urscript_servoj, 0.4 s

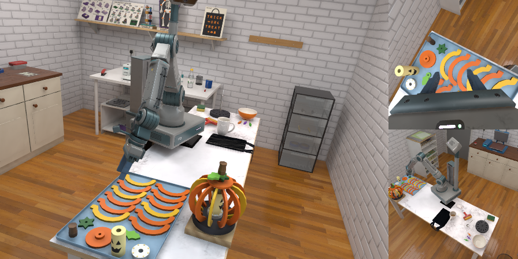R joints 67 37 2 103 -45 29 -76, 236 -562 158, -17 -42 -89, -76 63 -16, 67. Torso joints 566. Base. Camera 893 -1237 738, -44 81 -38, 85 52 11
servoj([1.1640, 0.6419, 0.0269, 1.7917, -0.7915, 0.4990, -1.3237])
rq_move(100)
set_torso([0.566])
set_base([0.000, 0.000, 0.0000])

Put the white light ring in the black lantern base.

servoj([1.0095, 0.8109, -0.0246, 1.5964, -1.0051, 0.4799, -1.2924])
set_base([0.000, 0.000, -0.0003])
